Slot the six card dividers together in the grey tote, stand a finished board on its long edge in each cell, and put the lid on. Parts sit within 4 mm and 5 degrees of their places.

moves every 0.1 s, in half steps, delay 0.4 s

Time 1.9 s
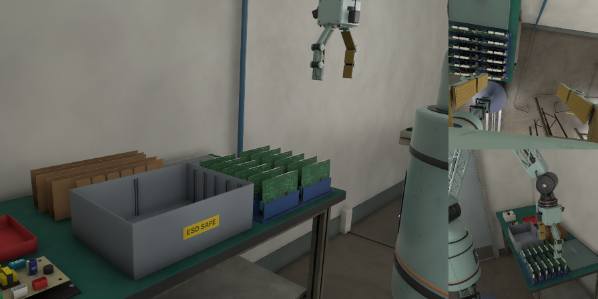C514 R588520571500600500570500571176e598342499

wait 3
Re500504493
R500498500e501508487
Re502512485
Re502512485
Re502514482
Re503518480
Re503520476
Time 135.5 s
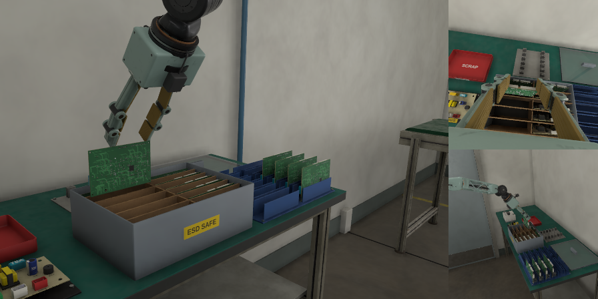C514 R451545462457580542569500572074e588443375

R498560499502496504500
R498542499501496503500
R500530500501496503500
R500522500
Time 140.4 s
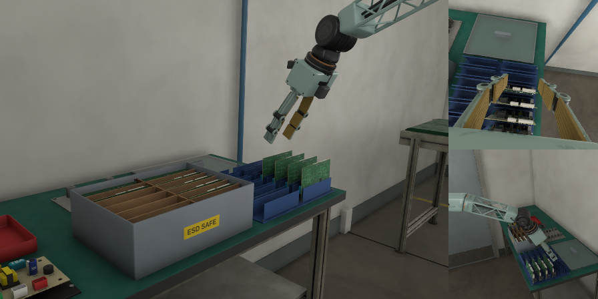C514 R547562556465588532569501572086e635451432

R498500499501500498500
hold
R500508500
R501524498
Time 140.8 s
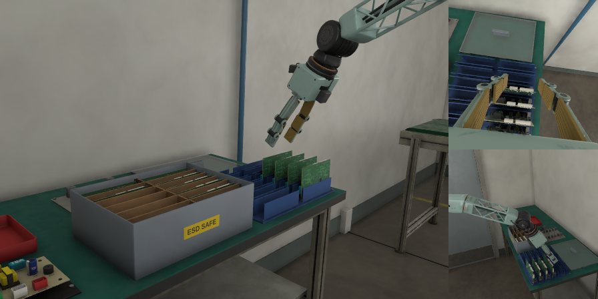C514 R548564557465588533570501572086e636452433

R502534497
R501534498
R501522498
R500512500
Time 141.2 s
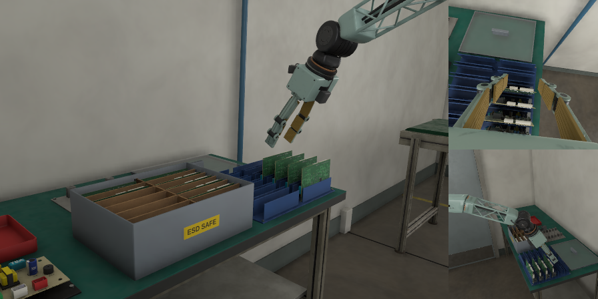C514 R548565557466588534570500572086e636452433

hold
hold
R500500500500500500480
hold
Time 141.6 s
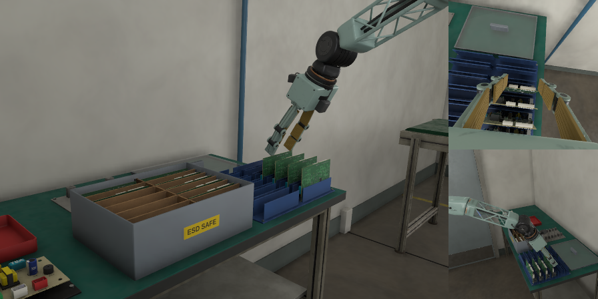C514 R548571556466588534570500572086e635455434

hold
hold
hold
hold
hold
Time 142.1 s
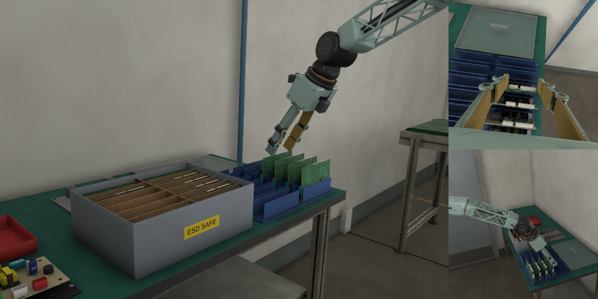C514 R548571556465588534570500572075e635455434

hold
R500476500
R500450500
R500414500
R498396496
R487394483
R472398469
